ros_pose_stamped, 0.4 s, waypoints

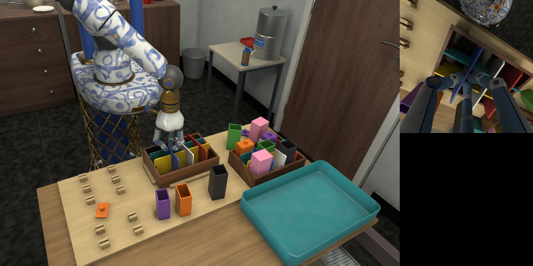R 459 58 112, 1 -2 -100, 3 100 -2, 8, tips 0 -14 146, 9 7 145, -8 7 145. Base. Camera 1154 -259 758, -67 42 -61, 49 87 6
pose: {position: {x: 0.4595, y: 0.0575, z: 0.1123}, orientation: {x: 0.013, y: 1.000, z: -0.009, w: 0.006}}
gripper: {position: 0.0079}
thumb: {thumb_x: 0.0000, thumb_y: -0.0139, thumb_z: 0.1457}
index: {index_x: 0.0092, index_y: 0.0068, index_z: 0.1450}
middle: {middle_x: -0.0079, middle_y: 0.0069, middle_z: 0.1453}
base: {forward: 0.0000, left: 0.0000, turn_left: 0.000}

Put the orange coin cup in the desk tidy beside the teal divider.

pose: {position: {x: 0.4595, y: 0.0575, z: 0.1263}, orientation: {x: 0.014, y: 1.000, z: -0.010, w: 0.005}}
gripper: {position: 0.0118}
thumb: {thumb_x: 0.0000, thumb_y: -0.0140, thumb_z: 0.1467}
index: {index_x: 0.0116, index_y: 0.0068, index_z: 0.1460}
middle: {middle_x: -0.0114, middle_y: 0.0074, middle_z: 0.1463}
base: {forward: -0.0001, left: 0.0001, turn_left: 0.000}
